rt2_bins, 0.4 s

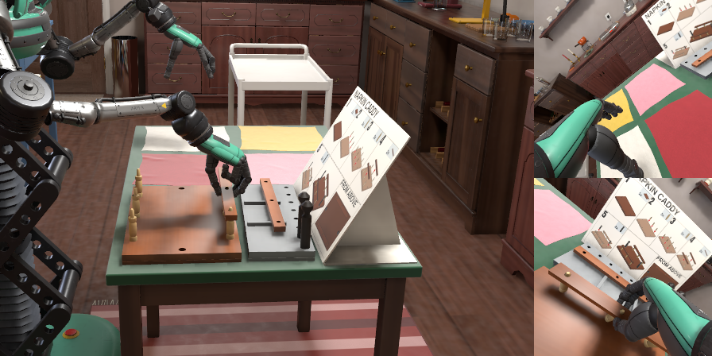R 489 -226 842, 1 3 -100, 100 2 1, 18, tips 15 30 124, 24 64 125, 5 63 124, -10 43 56, -22 42 51. L 416 263 992, 1 0 -100, -100 0 -1, 96, tips 15 12 123, 21 -106 124, 4 -106 125, -13 -107 122, -28 -104 102. Base. Camera 385 -1682 1406, 12 93 -34, 99 -12 3

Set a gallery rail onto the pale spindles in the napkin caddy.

0 129 129 129 128 128 128 245 126 118 133 128 132 129 128 133 130 128 128 128 128 128 128 128 128 128 128 128 128 0 128 128 128 128 128 128 128 128 128 128 128 128 128 128 128 128 128 128
